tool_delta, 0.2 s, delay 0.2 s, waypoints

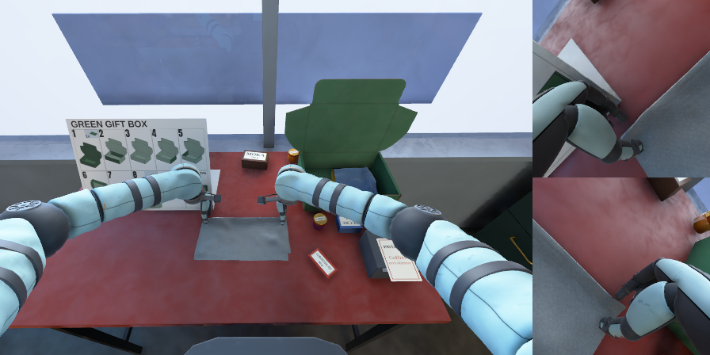R 50 646 417, 0 93 -37, -1 37 93, 16, tips 13 19 104, 13 60 105, 5 36 62. L -189 646 421, 1 93 -37, 0 -37 -93, 17, tips 13 -19 104, 13 -60 105, 5 -37 63. Base. Head 0 45. Camera 1469, 0 74 68, 100 0 0

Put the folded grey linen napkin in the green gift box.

R501496470493498495513t500491500i500509500m500500500 L501507472507498506513t500509500i500491500m500500498 B500500500 E500496
